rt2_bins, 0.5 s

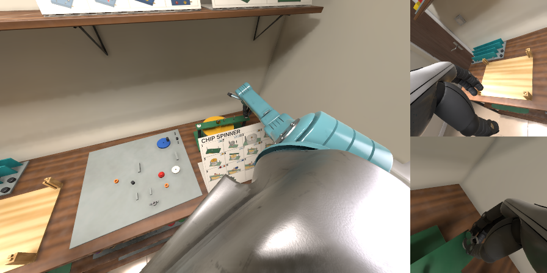R 328 -735 168, 0 0 -100, -16 -99 0, 10, tips 14 33 125, 24 58 125, 6 57 126. L 412 401 463, 0 0 -100, -97 -26 0, 60, tips 15 -9 125, 23 -84 126, 7 -85 126. Base. Head -49 48. Camera 75 -59 703, 45 -51 -74, -75 -66 0

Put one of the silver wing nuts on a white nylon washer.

0 128 128 128 128 127 127 192 128 120 128 128 137 128 128 139 128 128 128 128 128 128 128 95 128 128 128 128 128 128 128 128 128 128 128 128 128 128
